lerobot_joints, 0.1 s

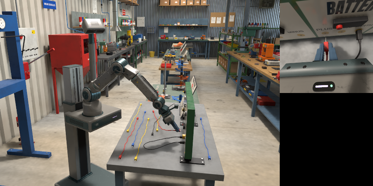R joints 3 46 18 94 -6 8 -16, 720 158 88, 52 27 -81, 47 -89 0, 12. Torso joints 511. Base. Camera 1415 -1191 773, -58 77 -28, 80 60 0
{"j1.pos": 2.5, "j2.pos": 45.9, "j3.pos": 18.2, "j4.pos": 93.9, "j5.pos": -6.0, "j6.pos": 7.9, "j7.pos": -15.7, "grip.pos": 11, "t1.pos": 511.4, "forward.pos": 0.0, "left.pos": 0.0, "turn_left.pos": 0.0}

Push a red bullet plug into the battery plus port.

{"j1.pos": 2.0, "j2.pos": 46.8, "j3.pos": 18.1, "j4.pos": 92.3, "j5.pos": -6.0, "j6.pos": 8.1, "j7.pos": -15.6, "grip.pos": 0, "t1.pos": 511.4, "forward.pos": 0.0, "left.pos": 0.0, "turn_left.pos": 0.0}
